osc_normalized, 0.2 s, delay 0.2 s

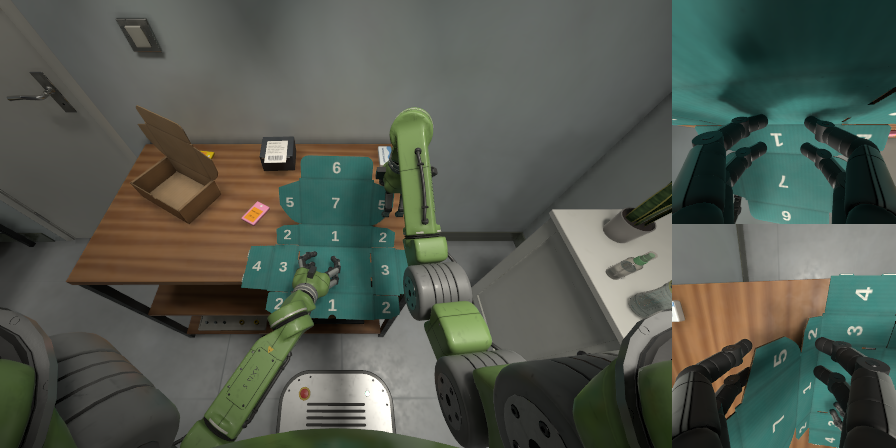R 579 -149 955, 12 0 -99, -99 -1 -12, 70, tips 18 -43 147, 18 43 147, -18 43 147, -18 -43 147. L 447 39 829, 80 -22 -56, 26 97 0, 40, tips 17 30 147, 18 -26 145, -18 -28 146, -18 28 147. Base. Head 0 56. Camera 100 0 1547, 56 0 -83, 0 -100 0

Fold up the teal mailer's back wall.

[-0.328, -0.003, 0.017, 0.000, -0.088, 0.000, -0.12, 0.000, 0.000, 0.000, 0.000, 0.000, 0.000, 0.000, 0.000, 0.000, 0.000, 0.000, 0.000, -0.002, 0.000, 0.001, 0.000, 0.000, 0.000, 0.30, 0.004, -0.006, -0.001, 0.000, -0.007, 0.005, 0.000, 0.000, 0.000, 0.000, 0.000, 0.000, 0.000, 0.000, 0.000, 0.000, 0.000]
